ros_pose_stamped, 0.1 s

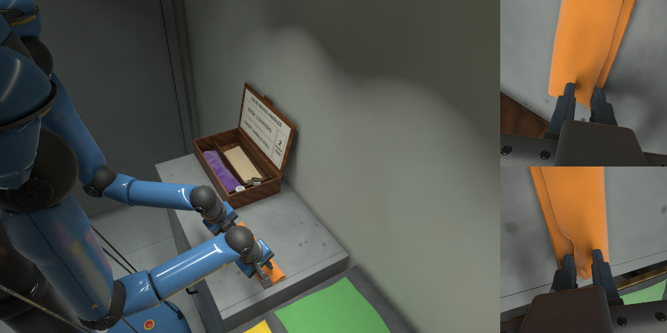R 472 -212 39, 38 4 -92, 92 10 39, 22. L 451 -38 39, 38 4 -93, -92 -10 -38, 22. Base. Camera 178 -635 880, 38 66 -65, 87 -50 0
right_pose: {position: {x: 0.4719, y: -0.2120, z: 0.0395}, orientation: {x: 0.656, y: 0.729, z: 0.146, w: 0.132}}
right_gripper: {position: 0.0221}
left_pose: {position: {x: 0.4506, y: -0.0378, z: 0.0394}, orientation: {x: -0.729, y: 0.657, z: -0.130, w: 0.142}}
left_gripper: {position: 0.0222}
base: {forward: 0.0000, left: 0.0000, turn_left: 0.000}

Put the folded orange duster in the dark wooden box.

right_pose: {position: {x: 0.4647, y: -0.2124, z: 0.0459}, orientation: {x: 0.658, y: 0.732, z: 0.129, w: 0.120}}
left_pose: {position: {x: 0.4428, y: -0.0388, z: 0.0456}, orientation: {x: -0.731, y: 0.660, z: -0.117, w: 0.127}}
